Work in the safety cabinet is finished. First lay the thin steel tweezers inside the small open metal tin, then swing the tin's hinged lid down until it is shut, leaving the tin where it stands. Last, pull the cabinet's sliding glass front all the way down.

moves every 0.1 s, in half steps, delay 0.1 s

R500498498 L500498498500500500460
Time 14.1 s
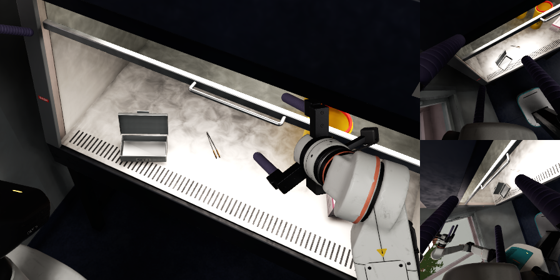C554 R542651360479558579590542494116e576684244 L406645425553559561574503433116e308680375

L508510498500500502460
L520530500500498502460
L538552504499498504500
L551568508497498507460
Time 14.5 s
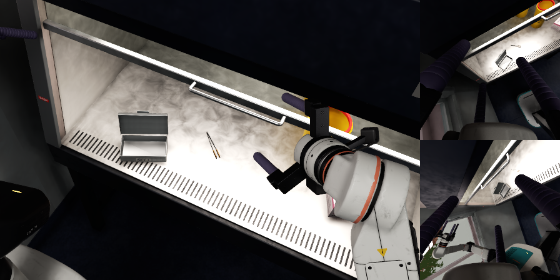C554 R542651360479558579590542493116e576684244 L411652426551561561575504434076e309681376

L559578508497496507463
L560582506499496506500
R497498496 L560582506500496508500
L560582506500496508500
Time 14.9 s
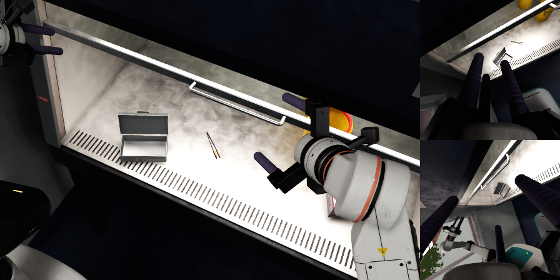C554 R542651360479558579590542493116e576684244 L425670428545565562576508436039e313680380

L560582506499498506500
L561582508497498507500
L561582508498496509500
L561582508500496508500e552490542
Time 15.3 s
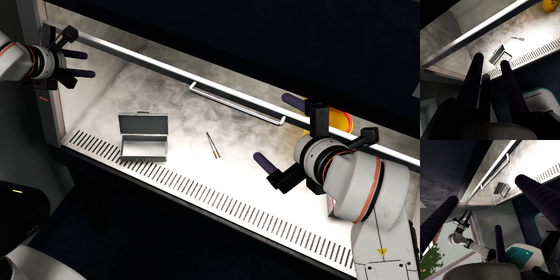C554 R542651360479558579590542493116e576684244 L439689430539568562578512438039e321677387

L560580506499496506500e556494543
L560582506497496507500e560492543
L561582508499498506500e566494541
L559582508499498506500e570498540
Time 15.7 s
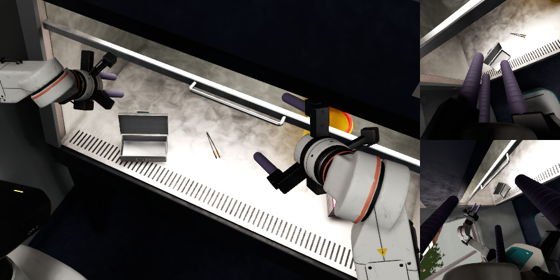C554 R542651360479558579590542493116e576684244 L453708432533571562578516440039e335675397

L559580508499496506500e576500541
L561580508499496506500e582504540
L561582510497496507500
L560582512497498507500
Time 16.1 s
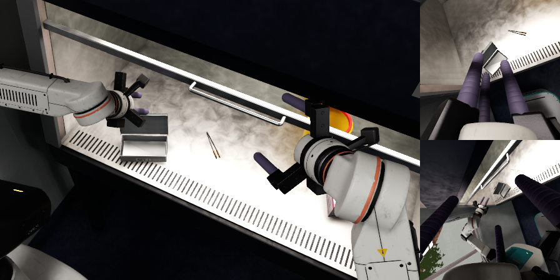C554 R542651360479558579590542493116e576684244 L467727434527574562579519442039e352675405

L560578512499498506500
L560578514499498506500
L561578516499498506500
L561578518497498507500
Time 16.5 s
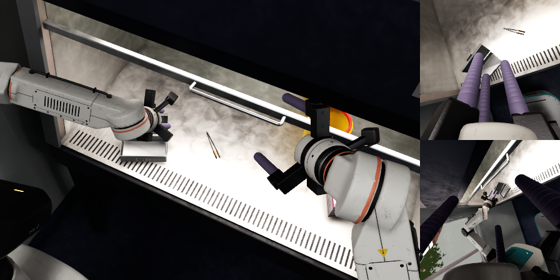C554 R542651360479558579590542493116e576684244 L481745437521576561579523444039e372680411

L562578522497498505500
L560578524497498505500
L560576524497498505500
L562574524497498505500
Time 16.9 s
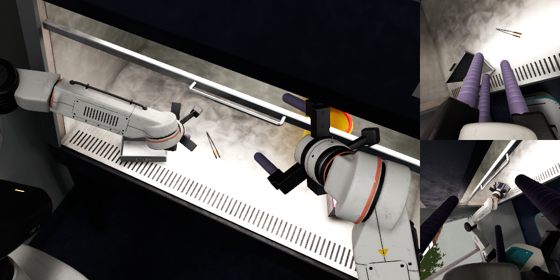C554 R542651360479558579590542493116e576684244 L496763442516579559579526444039e390688413

L563574526499500504500
L561574528498500502500
L559572526496498503500
L556570525497498505500
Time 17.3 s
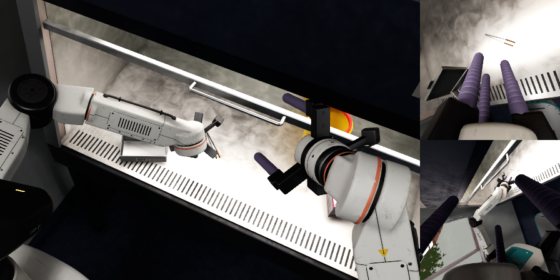C554 R542651360479558579590542493116e576684244 L510781448512581558579528445039e408700411

L547556521498500502500
L534538515498500500500
L517520511500500500500
hold
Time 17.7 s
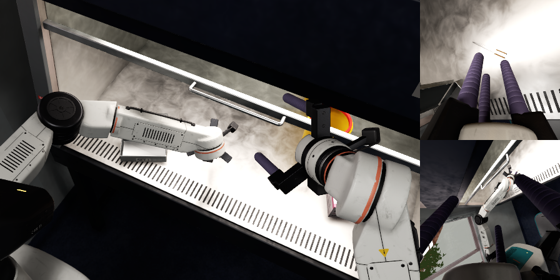C554 R543652360479558579590542493116e576684244 L519791451509582556578529445039e419708407

hold
L498496500
hold
hold
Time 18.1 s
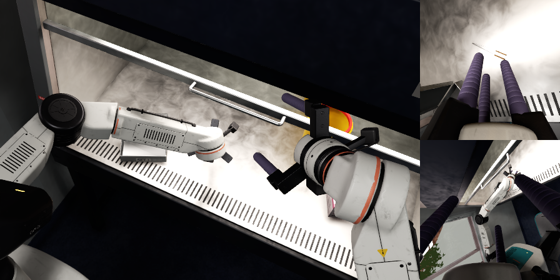C554 R542651360479558579590542493116e576684244 L519791452510582557578529445039e419708407

hold
L496496499
L494494499
hold
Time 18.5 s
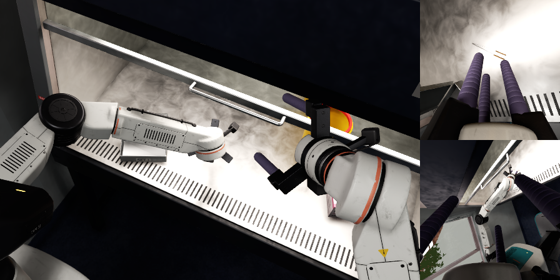C554 R542651360479558579590542493116e576684244 L518790452510582557578529445039e418708407

hold
L498500500
L501510512
L502524528
L503534542
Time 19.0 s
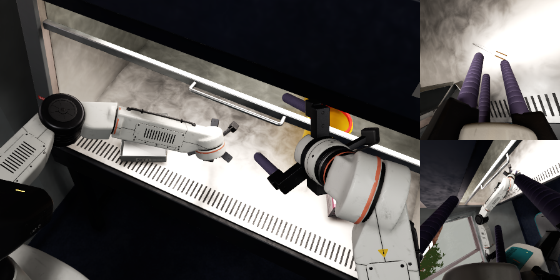C554 R542651360479558579590542493116e576684244 L519792454510582557578529445039e420710406

L504538548
L504540546
L504538538
L503530524
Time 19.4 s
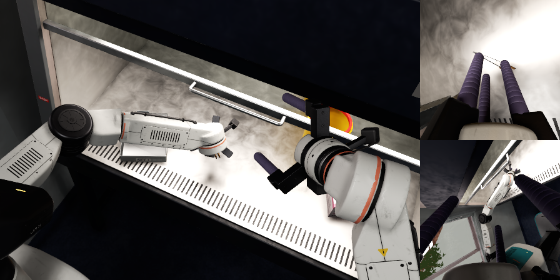C554 R542651360479558579590542493116e576684244 L520801464509582556578529445039e424718403

L499524506
L498520500
L498516498500500500500
L498508498
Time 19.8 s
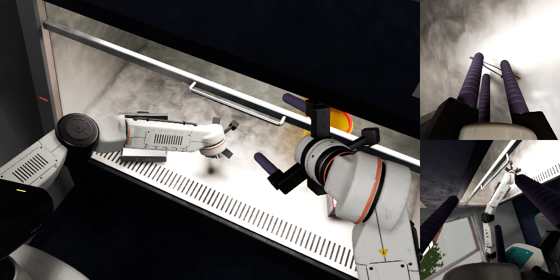C554 R542651360479558579590542493116e576684244 L521807466510582557578529445039e426722402

hold
hold
hold
L498504498500500500490
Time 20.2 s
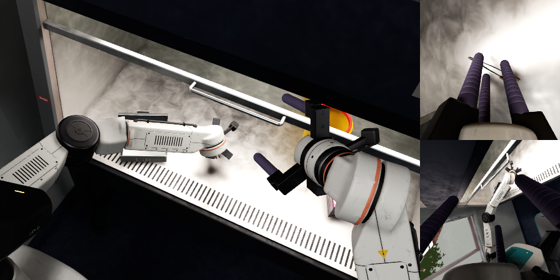C554 R542651360479558579590542494116e576684244 L521807466510582557578529445039e426722402

L498504498500500500490
L498504498500500500490
L496502501500500500481
hold
